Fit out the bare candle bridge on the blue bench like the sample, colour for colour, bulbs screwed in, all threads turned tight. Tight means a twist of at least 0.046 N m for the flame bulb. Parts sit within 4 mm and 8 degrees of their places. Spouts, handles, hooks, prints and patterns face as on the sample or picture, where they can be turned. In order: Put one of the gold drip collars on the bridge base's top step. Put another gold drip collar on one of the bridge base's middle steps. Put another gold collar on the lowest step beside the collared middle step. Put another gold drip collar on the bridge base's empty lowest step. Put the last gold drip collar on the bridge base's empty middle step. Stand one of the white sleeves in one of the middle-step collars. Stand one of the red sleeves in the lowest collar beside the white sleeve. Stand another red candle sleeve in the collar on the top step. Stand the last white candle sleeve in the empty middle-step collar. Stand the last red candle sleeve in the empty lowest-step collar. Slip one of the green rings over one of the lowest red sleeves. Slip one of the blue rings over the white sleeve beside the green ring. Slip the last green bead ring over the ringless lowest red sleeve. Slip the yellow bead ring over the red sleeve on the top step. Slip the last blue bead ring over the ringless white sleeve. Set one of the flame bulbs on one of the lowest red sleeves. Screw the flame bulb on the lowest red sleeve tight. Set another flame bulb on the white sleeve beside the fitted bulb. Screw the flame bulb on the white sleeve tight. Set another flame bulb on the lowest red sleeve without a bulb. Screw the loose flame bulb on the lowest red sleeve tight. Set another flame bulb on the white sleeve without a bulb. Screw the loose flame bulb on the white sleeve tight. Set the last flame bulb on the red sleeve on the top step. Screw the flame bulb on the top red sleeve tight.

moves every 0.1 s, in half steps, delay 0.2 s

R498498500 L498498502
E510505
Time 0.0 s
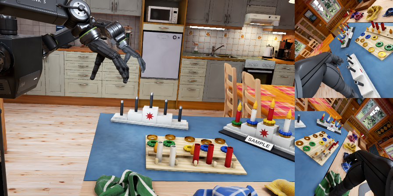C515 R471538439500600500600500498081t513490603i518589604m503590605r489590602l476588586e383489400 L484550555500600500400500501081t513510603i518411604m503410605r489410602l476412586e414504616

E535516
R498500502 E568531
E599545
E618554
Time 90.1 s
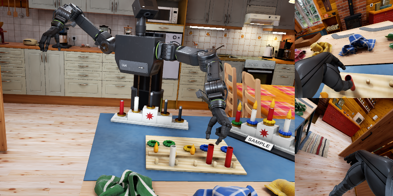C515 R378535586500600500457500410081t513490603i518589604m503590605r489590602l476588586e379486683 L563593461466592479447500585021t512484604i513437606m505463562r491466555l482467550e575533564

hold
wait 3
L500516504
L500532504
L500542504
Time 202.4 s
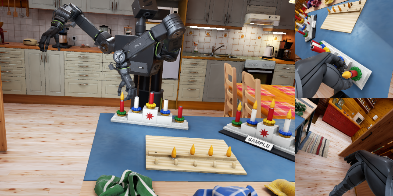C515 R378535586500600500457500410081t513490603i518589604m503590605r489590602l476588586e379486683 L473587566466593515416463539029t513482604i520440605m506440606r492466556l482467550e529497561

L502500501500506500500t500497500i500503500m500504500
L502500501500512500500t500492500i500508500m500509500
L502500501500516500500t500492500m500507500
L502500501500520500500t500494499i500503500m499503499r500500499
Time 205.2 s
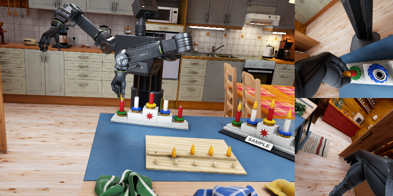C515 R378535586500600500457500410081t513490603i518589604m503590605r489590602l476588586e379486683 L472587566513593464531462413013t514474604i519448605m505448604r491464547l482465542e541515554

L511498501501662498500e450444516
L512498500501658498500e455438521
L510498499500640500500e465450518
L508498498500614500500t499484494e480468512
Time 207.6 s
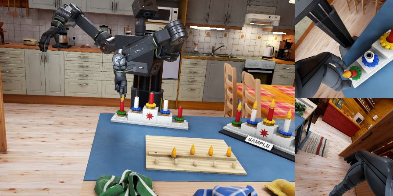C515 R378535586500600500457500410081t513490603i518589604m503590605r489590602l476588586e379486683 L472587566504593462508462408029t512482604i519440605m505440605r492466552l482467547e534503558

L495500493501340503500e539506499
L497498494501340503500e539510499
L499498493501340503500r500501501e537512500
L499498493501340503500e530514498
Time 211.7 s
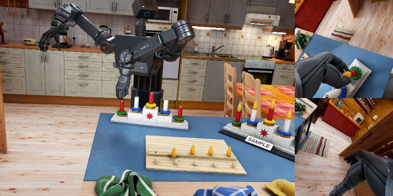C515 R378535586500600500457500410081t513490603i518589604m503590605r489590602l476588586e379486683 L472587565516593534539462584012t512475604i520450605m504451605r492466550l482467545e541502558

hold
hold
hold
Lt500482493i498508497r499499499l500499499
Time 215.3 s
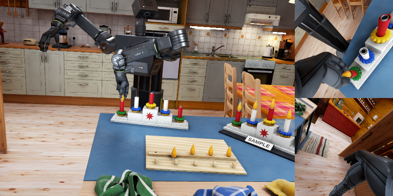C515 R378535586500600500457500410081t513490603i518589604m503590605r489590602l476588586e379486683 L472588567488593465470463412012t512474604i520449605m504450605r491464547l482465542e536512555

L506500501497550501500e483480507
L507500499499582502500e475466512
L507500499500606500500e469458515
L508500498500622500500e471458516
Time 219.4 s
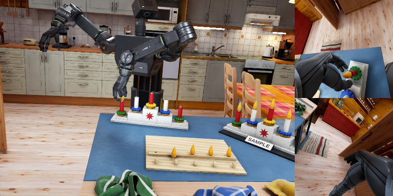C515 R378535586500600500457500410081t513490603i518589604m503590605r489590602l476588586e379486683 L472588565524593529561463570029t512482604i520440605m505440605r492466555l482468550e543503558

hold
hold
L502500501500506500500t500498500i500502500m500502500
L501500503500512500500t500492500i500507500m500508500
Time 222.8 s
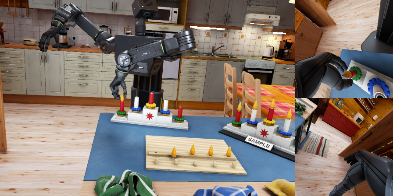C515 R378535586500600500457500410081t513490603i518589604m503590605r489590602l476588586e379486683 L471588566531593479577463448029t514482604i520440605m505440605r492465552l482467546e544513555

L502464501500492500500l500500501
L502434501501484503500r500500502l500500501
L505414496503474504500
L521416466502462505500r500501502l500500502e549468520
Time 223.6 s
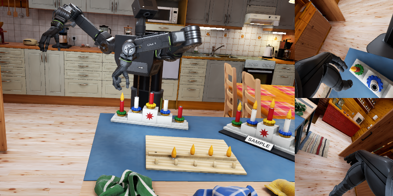C515 R378535587500600500457500410081t513490603i518589604m503590605r489590602l476588586e379486683 L474573560532594488588466466030t513482604i520440606m505440605r492466556l482467550e551507558

L580522370500420513500e574530520
L580528370498412512500e565528519
L578532374497406514500
L576534377494404515500e550536516
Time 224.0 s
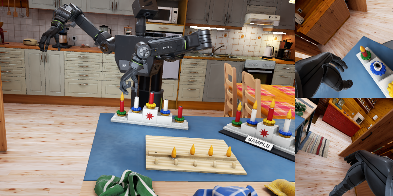C515 R378535586500600500457500410081t513490603i518589604m503590605r489590602l476588586e379486683 L486574541527596501596472503030t513482604i520440606m505440605r492467556l482467550e564511561

L575534379492402514500e541536513
L576536382489402512500
L576536382487402511500e520536504
L576538382485402510500
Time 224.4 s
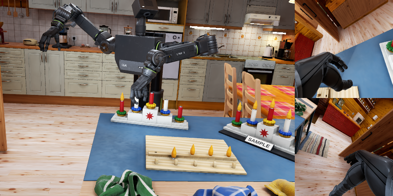C515 R378535586500600500457500410081t513490603i518589604m503590605r489590602l476588586e379486683 L497579522517598511584480551030t513482604i520440606m505440605r492467556l482467550e572516564

L575538379485404510500
L576538377485408507500
L575538375484414505500
L574540376486420501500
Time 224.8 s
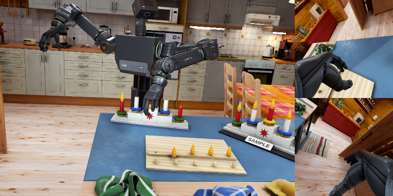C515 R378535586500600500457500410081t513490603i518589604m503590605r489590602l476588586e379486683 L510586501504599511543489590030t513482604i520440606m505440605r492467556l482467550e574522564

L573540378486428501500e442518468
L568538384487438500500
L563536393488448498500
L553532408489458499500
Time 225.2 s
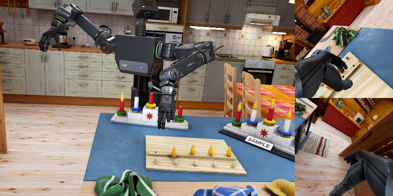C515 R378535586500600500457500410081t513490603i518589604m503590605r489590602l476588586e379486683 L520592484500600506508494600030t513482604i520440606m505440605r492467556l482467550e570524561

L544528424492468498500
L532524445494476499500
L523518462495484497500
L511512479
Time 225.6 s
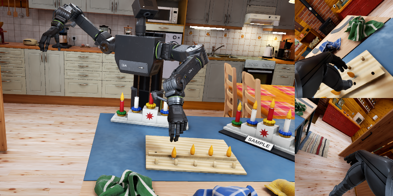C515 R378535586500600500457500410081t513490603i518589604m503590605r489590602l476588586e379486683 L529597468499600502484498599030t513482604i520440606m505440605r492467556l482467550e558530556

hold
hold
hold
hold
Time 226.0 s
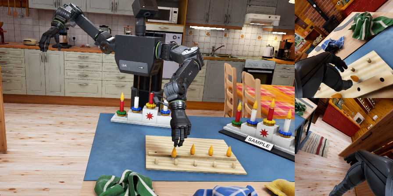C515 R378535586500600500457500410081t513490603i518589604m503590605r489590602l476588586e379486683 L530599465500600500480500598030t513482604i520440606m505440605r492467556l482467550e555532555

hold
hold
hold
L499498502
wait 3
L501514503499498502500
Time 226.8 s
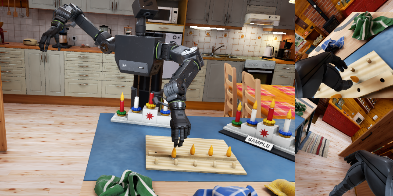C515 R378535586500600500457500410081t513490603i518589604m503590605r489590602l476588586e379486683 L530599465500600500480500598030t513482604i520440606m505440605r492467556l482467550e554532555

L500532504
L500548504
L501554503
L501548503
L501540503
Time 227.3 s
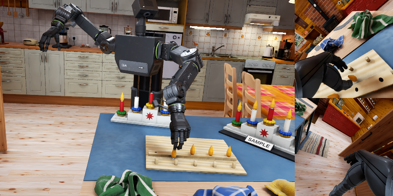C515 R378535586500600500457500410081t513490603i518589604m503590605r489590602l476588586e379486683 L530603465500600500479500598030t513482604i520440606m505440605r492467556l482467550e553534554

L499524502500500500500
L500512504
hold
hold
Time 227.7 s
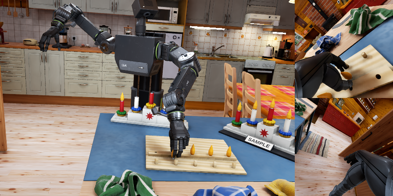C515 R378535586500600500457500410081t513490603i518589604m503590605r489590602l476588586e379486683 L530610465500600500479500598030t513482604i520440606m505440605r492467556l482467550e551539554

hold
L501498503
Lt500498500i500504499m500502500
Lt500496500i500506499m500505500
Li500506500
Lt499496500m500505500
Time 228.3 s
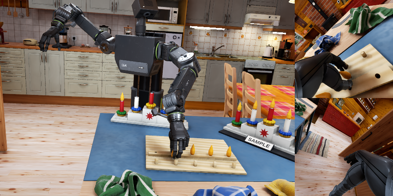C515 R378535586500600500457500410081t513490603i518589604m503590605r489590602l476588586e379486683 L530611465500600500479500598026t513481604i520443605m505442605r492467556l482467550e551539554

Lt499497500i500504500m500505500
Lt500497500i500505500m500505500
Lt500496500i500505500m500505500
Lt500496500i500505500m500505500
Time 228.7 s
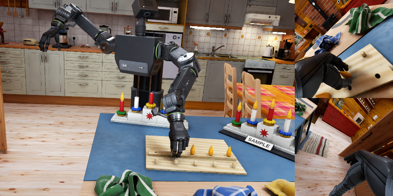C515 R378535586500600500457500410081t513490603i518589604m503590605r489590602l476588586e379486683 L530611465500600500479500598017t512477604i520447605m505447605r492467556l482467550e551539554

Lt501500500i500501500m500501500
Lt501495499i500502499m500502499r500500499
Lt501489497i499504498m500503498r500500498l501500498
Lt501486495i499506497m500505497r500500497
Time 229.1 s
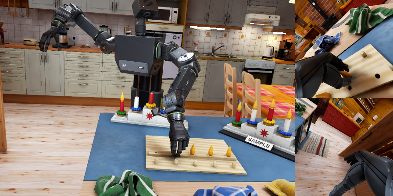C515 R378535586500600500457500410081t513490603i518589604m503590605r489590602l476588586e379486683 L530611465500600500479500598014t513476605i520451606m505450606r492467556l482467550e551539554

L501496503t501488496i499506498
L501482503t501488496i499508498m500507497r500500497l501500498
L501464503500504500500
L501436503500510500500r500500498l500500498e518462501
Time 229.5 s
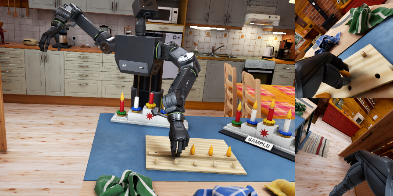C515 R378535586500600500457500410081t513490603i518589604m503590605r489590602l476588586e379486683 L530610465500600500479500598011t513474604i520451605m505450605r492467553l483467548e551539554

L498416508500518500500r500500498l500500498
L485412540500528500500
L472420576500538500500r499500498l500500498
L459436608500546500500
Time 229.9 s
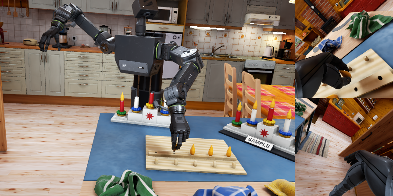C515 R378535586500600500457500410081t513490603i518589604m503590605r489590602l476588586e379486683 L530601465500600500485500599010t513474604i520452606m506451605r492467550l483467545e554534555

L452448626502554501500
L449458636502560501500m499506498r500499499l500499499
L446464637502568501500e581486549
L445468639502574501500e572490548
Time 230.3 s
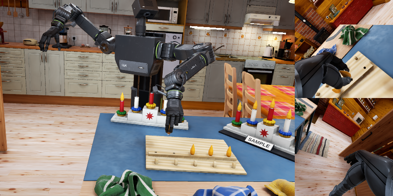C515 R378535586500600500457500410081t513490603i518589604m503590605r489590602l476588586e379486683 L523591483500600500513500599010t513474604i520452606m506451605r492467549l482467544e572525562

L445470639502580501500
L447472639502584501500r500499499l500499499
L445472639502588501500
L445472639502588501500
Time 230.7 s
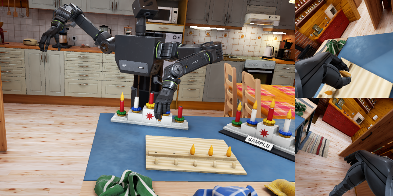C515 R378535586500600500457500410081t513490603i518589604m503590605r489590602l476588586e379486683 L514586504500600500551500586010t513474604i520452606m505451605r492466548l482466543e583524570

L445474639502586501500
L447474639502580501500
L446474641502576501500r500499499
L446476641502568501500e506494506
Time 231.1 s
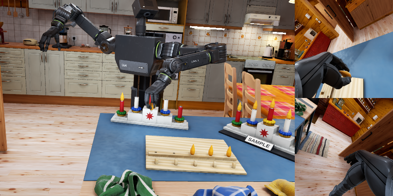C515 R378535586500600500457500410081t513490603i518589604m503590605r489590602l476588586e379486683 L507583522501600500581500559010t513474604i520452606m505451605r492465547l482465543e588525574

L446476637502562501500e498490499
L450480630502552501500e494488494
L453482620502544501500e485484490
L460486603503534499500e483484486
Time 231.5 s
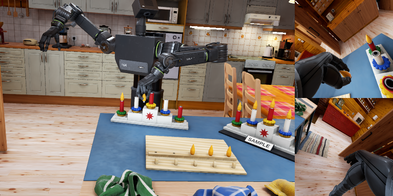C515 R378535586500600500457500410081t513490603i518589604m503590605r489590602l476588586e379485683 L498579543500600499596500527010t513474604i520452606m505451605r492464547l482465542e590525575

L466490587503528499500
L475494566503520499500
L482498549502514501500
L490500531
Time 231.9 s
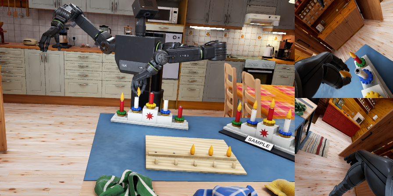C515 R378535586500600500457500410081t513490603i518589604m503590605r489590602l476588586e379486683 L492577560501600500600499507010t513474604i520452606m505451605r492464547l482465542e587522573

hold
hold
hold
hold
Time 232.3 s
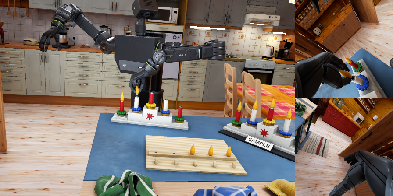C515 R378535586500600500457500410081t513490603i518589604m503590605r489590602l476588586e379486683 L490577563500600500600500504010t513474604i520452606m505451605r492464547l482465542e586522573

L502504501504502505500
L504510500509500509500
L504512500509500509500
L504514502505502507500
L502510501503512504500
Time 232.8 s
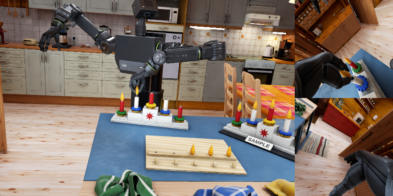C515 R378535586500600500457500410081t513490603i518589604m503590605r489590602l476588586e379486683 L490578563498600503600502503010t513474604i520452606m505451605r492464547l482465542e587524574

L501508503499526502500
L499504502500546500500
L500502500500568500500
L502500501500594500500
